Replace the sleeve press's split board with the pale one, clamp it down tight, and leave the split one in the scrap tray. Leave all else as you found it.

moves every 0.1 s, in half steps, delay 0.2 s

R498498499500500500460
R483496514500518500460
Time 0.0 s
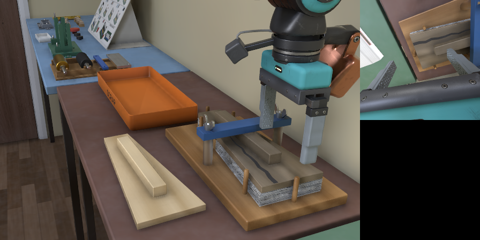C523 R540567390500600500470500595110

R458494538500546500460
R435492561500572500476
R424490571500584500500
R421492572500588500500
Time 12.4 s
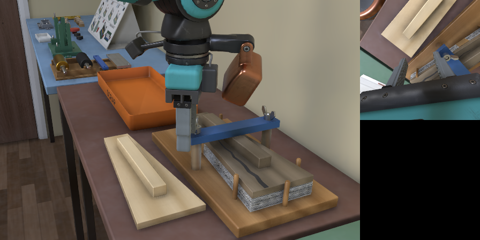C523 R505570398500600500518500598056

R521498521501520498500
R512496532499520497500
R505496537498520499500
R494496537500520500500
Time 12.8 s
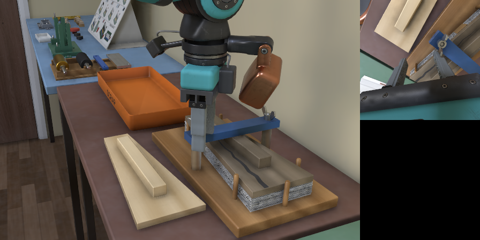C523 R510570400500600500529500596056

R484498535500520500500
R466498531500520500500
R454496528500520500500
R450496523502520501500
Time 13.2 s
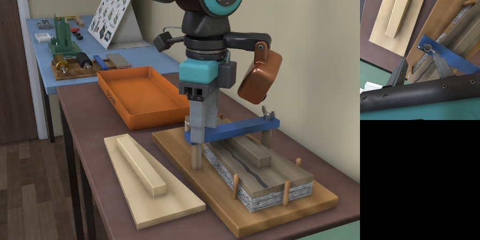C523 R509570406500600499541500591056

R451498517503520499500
R457498503500520500500
R461498489500520500500
R467496476500520500500
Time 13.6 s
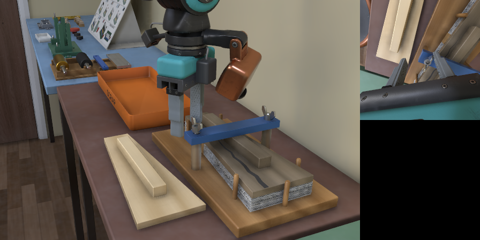C523 R501570410501600500552500585056

R472498470500520500500
R483498466500520500500
R498496466500520500500
R513498466500520500500
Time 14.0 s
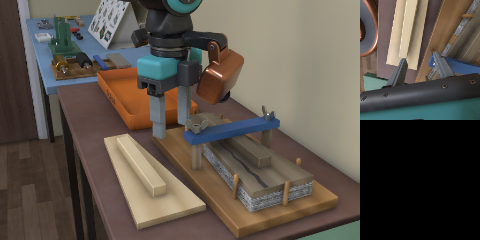C523 R496570407501600500562500578056

R524498467500520500500
R529498469500520500500
R530498476500520500500
R530498492500520500500
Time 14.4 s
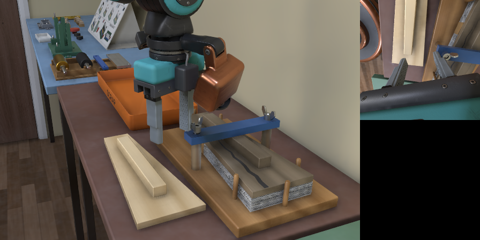C523 R498570401501600500571500570056

R530498507500520500500
R529498522500520500500
R524496529500520500500
R513498534500520500500
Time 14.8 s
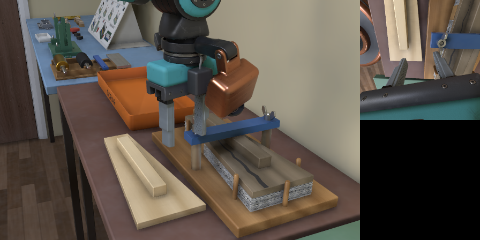C523 R504570400500600500579500561056

R506498536500518500500
R507498527500512500500
R516498518
R511502520500502500500
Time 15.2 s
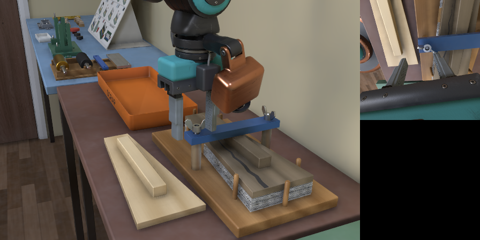C523 R506570406500600500586500552056

R499504526
R490502522
R492500512
hold
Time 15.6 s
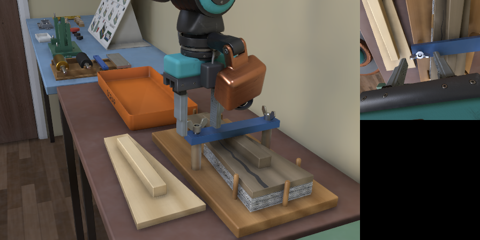C523 R508571410500600499587501550056

hold
hold
R499498497501500498460
R499498497501500498460
R498498499500500500460
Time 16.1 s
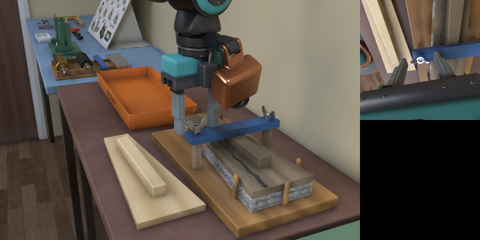C523 R507571411500600499587500550056

R496496498500500500490
R496496498500494500490
R498496499500462500490
R498496499500424500500
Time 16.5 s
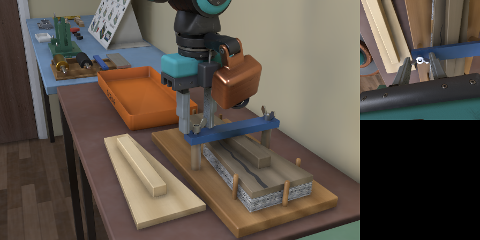C523 R507571411500600500587500550038

R498496499500396500500
R498496499500386500500
R498496499500386500500
R498496499500386500500
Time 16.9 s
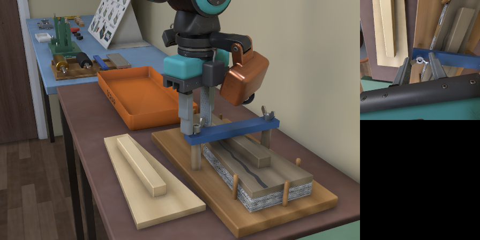C523 R507571411501600500557500582038

R496496498500386500500
R496496498500384500500
R496496498500384500500
R496494498499386502500
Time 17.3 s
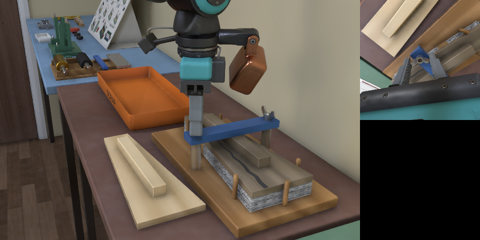C523 R507571411501600500490500600038

R496494498499386502500
R497492497499392502500
R499494497502424501500
R499496497502462501500
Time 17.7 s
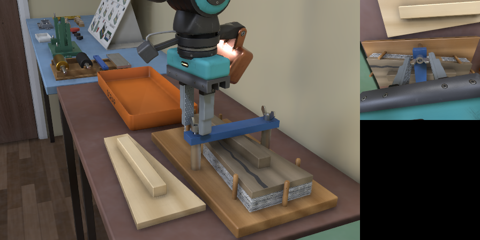C523 R507571411501600500429500570038

hold
hold
hold
R498480499498500499500
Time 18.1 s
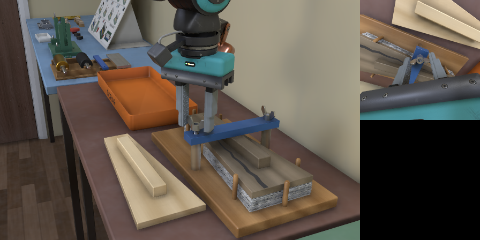C523 R507570411500600501413500550038

R498462499
R498448499
R497452503500502500500
R488474521500510500500
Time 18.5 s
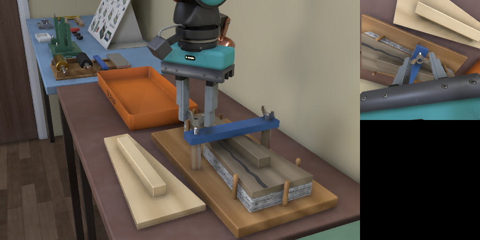C523 R507566411500600500413500550038

R478504543499520502500
R469534569500532500500
R462554584500538500500
R456562592500542500500
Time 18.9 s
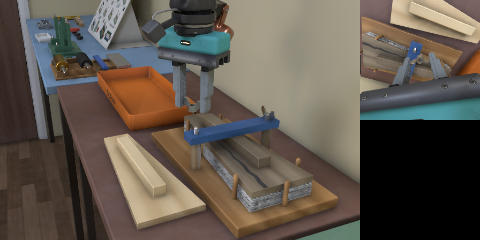C523 R504565417500600499419500559038

R455566594500542500500
R455566594502544501500
R459564591503542499500
R466558570502532501500
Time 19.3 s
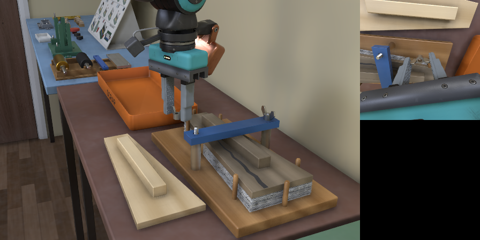C523 R497576434500600499437501577038

R477552547502522501500
R488546521
R495538506
R498524499
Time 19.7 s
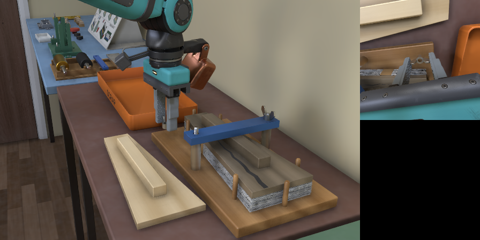C523 R492586444500600500450500587038

R499510497
hold
hold
R499498497500500500512
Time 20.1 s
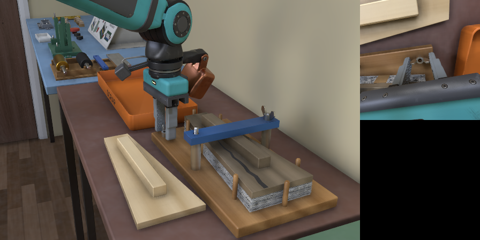C523 R492590444500600500450500587038

hold
hold
hold
R499476497500494500500
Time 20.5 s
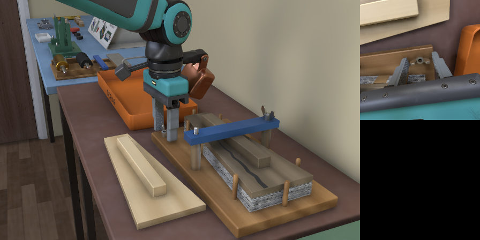C523 R492590444499600500450500587050

R499438497500482500500
R501402498501460498500
R506382496501434498500
R519392491500414500506
R543412482500404500500
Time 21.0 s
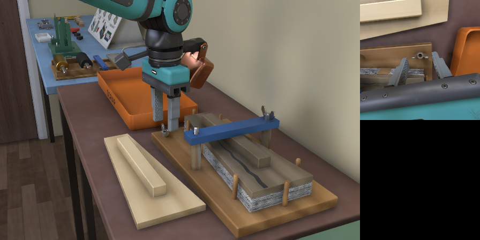C523 R492579444500600500438500579050

R569440474500402500500
R588464465500402500500
R601480460500402500500
R611490458500402500500
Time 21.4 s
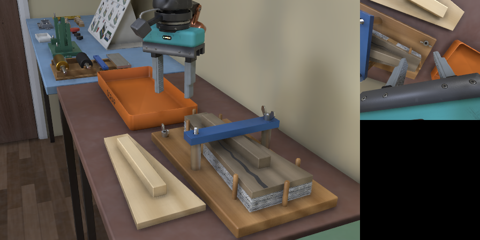C523 R501565442500600500405500533056

R619496455500402500500
R620496453498402499500
R620498453498402499500
R620496453498402499500
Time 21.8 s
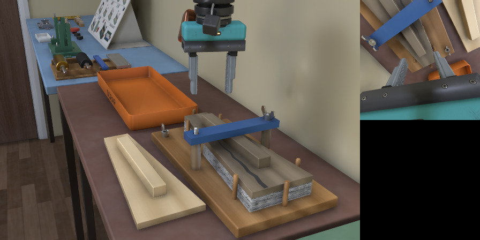C523 R520563435500600500403500474056

R599498461500420500500
R559498476501452498500
R520498489501480498500
hold
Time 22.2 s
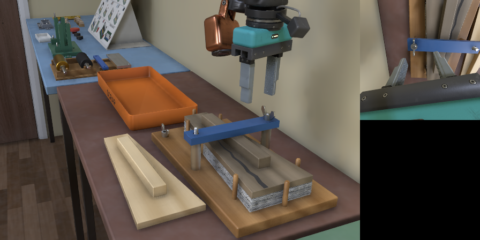C523 R540563428500600500431500428056

hold
hold
R499516497
R499534497
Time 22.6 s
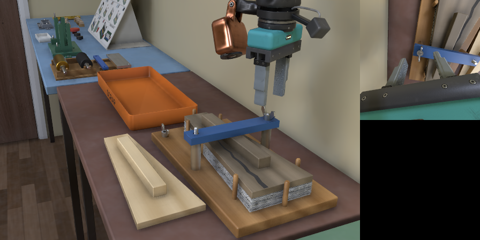C523 R541563427500600500434500424056

R499548497
R499544497499500502500
R499528497
hold
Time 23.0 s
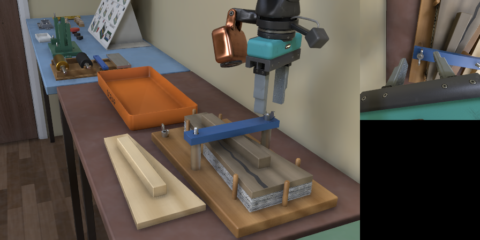C523 R542570427500600500434500425056

hold
hold
hold
hold
